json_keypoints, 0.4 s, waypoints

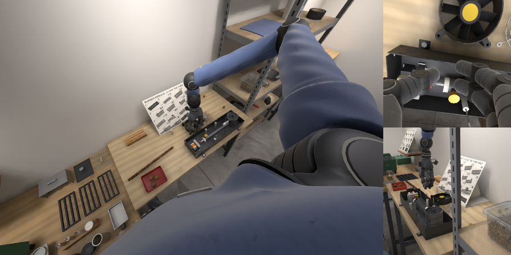R 594 -281 966, -10 -5 -99, 35 -94 2, 22, tips 0 -23 177, 15 21 178, -15 22 179. Base. Head -24 55. Camera 124 -36 1720, 52 -23 -82, -41 -91 0
{"arm": {"points": [605.6, -274.7, 1085.5, 586.8, -261.3, 965.9, 601.2, -300.4, 966.5], "thumb": [0.0, -22.7, 176.6], "index": [15.2, 21.4, 178.3], "middle": [-15.2, 21.6, 178.5]}, "base": [0.0, 0.0, 0.000], "head": [-0.417, 0.957]}

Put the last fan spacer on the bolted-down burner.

{"arm": {"points": [690.0, -144.3, 1075.4, 670.5, -131.7, 955.9, 691.4, -168.1, 956.0], "thumb": [0.0, -22.2, 176.6], "index": [15.2, 21.8, 178.4], "middle": [-15.2, 21.5, 178.2]}}
